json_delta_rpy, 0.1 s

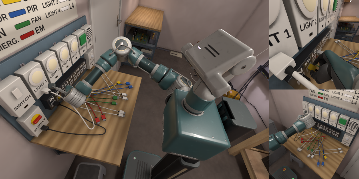R 670 -98 126, 61 11 -78, 18 -98 1, 6, tips 13 35 122, 15 68 125, 7 45 62, -10 43 56, -22 42 51. Base. Camera 254 311 738, 2 -71 -71, -97 -18 15

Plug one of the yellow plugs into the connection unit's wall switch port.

{"arm": {"position": {"x": -0.4, "y": -0.4, "z": 0.3}, "grip": 0.00, "thumb": {"thumb_x": -0.5, "thumb_y": 1.1, "thumb_z": -1.2}, "index": {"index_x": 0.3, "index_y": 0.9, "index_z": -0.1}}, "base": {"forward": 0.0, "left": 0.0, "turn_left": -0.1}}
